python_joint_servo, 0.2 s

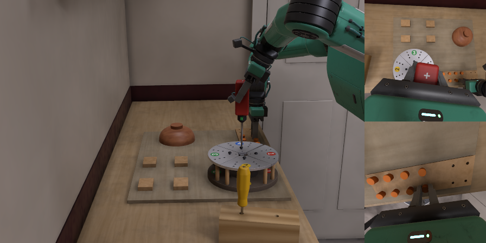R joints 66 60 -92 134 -115 82 -100, 379 -236 37, 0 1 -100, -6 -100 -1, 17. L joints 116 24 -106 126 77 -72 91, 490 17 266, 47 -11 -87, -25 -97 -1, 42. Torso joints 692. Base. Camera 743 1322 635, -5 -95 -32, -100 6 -2
right.servo_j([1.150, 1.048, -1.600, 2.344, -2.005, 1.434, -1.752])
right.gripper.move(0.017)
left.servo_j([2.033, 0.422, -1.848, 2.206, 1.337, -1.249, 1.595])
left.gripper.move(0.042)
torso.move(0.692)
base.move(0.000, 0.000, 0.000)

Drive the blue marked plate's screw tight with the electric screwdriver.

right.servo_j([1.151, 1.048, -1.600, 2.343, -2.004, 1.434, -1.753])
right.gripper.move(0.000)
left.servo_j([2.034, 0.418, -1.864, 2.209, 1.327, -1.236, 1.605])
left.gripper.move(0.032)
